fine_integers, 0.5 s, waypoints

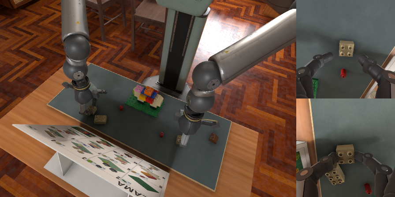R 644 -151 37, 1 1 -100, -99 -17 -1, 25, tips 0 -22 144, 23 98 133, 0 21 146, -23 98 133. L 589 247 63, 1 0 -100, 98 21 1, 45, tips 0 32 145, 23 -103 129, 0 -31 147, -23 -103 129. Base. Camera 922 233 688, -55 -23 -80, -45 89 5
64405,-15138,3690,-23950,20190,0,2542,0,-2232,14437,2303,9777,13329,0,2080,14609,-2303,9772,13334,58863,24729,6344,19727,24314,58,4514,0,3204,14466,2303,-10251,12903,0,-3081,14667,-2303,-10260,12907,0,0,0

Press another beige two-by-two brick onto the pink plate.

59464,-10220,10215,-23377,20822,-16,1042,0,-32,13537,2303,8964,13923,0,-1324,12903,-2303,8680,14036,58848,24737,6355,19727,24314,62,4532,0,3249,14473,2303,-10237,12922,0,-3057,14676,-2303,-10263,12904,-1,-13,2
